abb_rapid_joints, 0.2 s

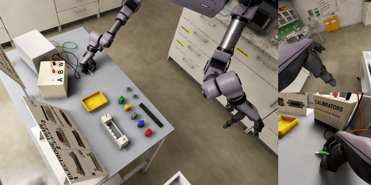R joints -17 26 89 28 -30 40, 396 -417 -3, 20 41 -89, 85 -53 -5, 2, tips 16 33 107, 22 55 109, 5 44 66, -12 41 58, -27 38 54. L joints 28 3 94 -48 -109 83, 513 424 324, 21 20 -96, 22 -96 -15, 96, tips 15 12 123, 26 -105 124, 5 -106 125, -16 -106 122, -40 -102 103. Torso joints 655. Base. Camera 1057 148 1012, -56 -18 -81, -47 87 13
T_ROB_R: MoveAbsJ [-17.4,26.2,89.1,28.4,-29.6,39.8], vmax, fine, tool0;
T_ROB_R: g_MoveTo 2.0;
T_ROB_R: Set_thumb [15.8,32.6,107.4];
T_ROB_R: Set_index [21.6,55.2,109.3];
T_ROB_R: Set_middle [5.0,43.9,65.8];
T_ROB_R: Set_ring [-11.5,40.8,58.1];
T_ROB_R: Set_little [-27.3,38.3,53.9];
T_ROB_L: MoveAbsJ [28.3,3.1,94.1,-48.4,-109.4,82.8], vmax, fine, tool0;
T_ROB_L: g_MoveTo 96.0;
T_ROB_L: Set_thumb [15.0,12.0,123.1];
T_ROB_L: Set_index [25.9,-105.4,124.4];
T_ROB_L: Set_middle [5.0,-106.2,125.3];
T_ROB_L: Set_ring [-16.1,-106.4,121.7];
T_ROB_L: Set_little [-39.7,-102.0,103.2];
Set_torso [655.0];
Set_base [0.0,0.0,0.0];

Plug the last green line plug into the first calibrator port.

T_ROB_R: MoveAbsJ [-18.1,27.0,90.7,27.9,-30.3,41.3], vmax, fine, tool0;
T_ROB_R: g_MoveTo 0.0;
T_ROB_R: Set_thumb [16.2,40.1,104.9];
T_ROB_R: Set_index [20.6,47.6,104.9];
T_ROB_R: Set_middle [5.0,44.4,63.3];
T_ROB_R: Set_ring [-11.5,41.3,56.9];
T_ROB_R: Set_little [-27.2,38.9,52.7];
